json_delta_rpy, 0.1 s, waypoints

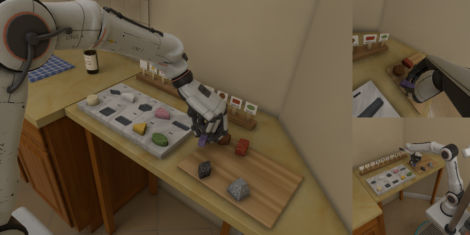R 653 -96 69, -1 0 -100, 26 -97 0, 18, tips 21 45 176, 34 84 178, 9 86 178, -14 58 82, -30 58 74. Base. Camera 56 -392 604, 67 46 -58, 59 -81 4

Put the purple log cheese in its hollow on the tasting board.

{"arm": {"position": {"x": 0.3, "y": 2.3, "z": 1.4}, "rotation": {"roll": 0.2, "pitch": -0.4, "yaw": 1.5}, "grip": 0.03, "thumb": {"thumb_x": 1.0, "thumb_y": 10.9, "thumb_z": -3.1}, "index": {"index_x": -1.1, "index_y": -5.7, "index_z": -2.0}, "middle": {"middle_x": -0.5, "middle_y": -4.1, "middle_z": -1.5}, "ring": {"ring_x": -0.4, "ring_y": 0.2, "ring_z": -0.8}, "little": {"little_x": 0.1, "little_y": 0.7, "little_z": -2.0}}, "base": {"forward": -0.3, "left": 0.5, "turn_left": 0.0}}
